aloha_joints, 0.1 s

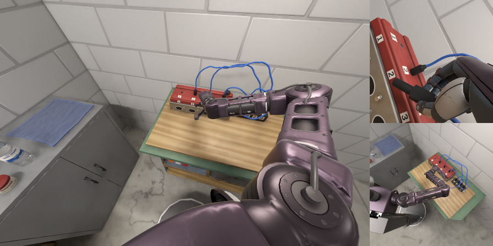R joints 82 69 -112 114 1 -64 85, 532 -345 177, 36 -39 -85, 91 -4 41, 15, tips 16 25 104, 19 53 105, 4 53 105, -9 36 47, -18 35 43. Torso joints 790. Base. Head -25 52. Camera 119 -35 644, 55 -26 -79, -43 -90 0
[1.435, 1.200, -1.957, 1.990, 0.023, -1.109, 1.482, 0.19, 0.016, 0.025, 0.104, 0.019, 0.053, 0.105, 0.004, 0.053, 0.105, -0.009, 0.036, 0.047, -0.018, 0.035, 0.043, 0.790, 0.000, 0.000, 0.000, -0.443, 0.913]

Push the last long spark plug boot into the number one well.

[1.496, 1.163, -1.970, 1.966, 0.064, -1.099, 1.290, 0.00, 0.013, 0.038, 0.100, 0.018, 0.044, 0.102, 0.005, 0.048, 0.102, -0.009, 0.036, 0.047, -0.018, 0.034, 0.043, 0.790, 0.000, 0.000, 0.000, -0.443, 0.913]
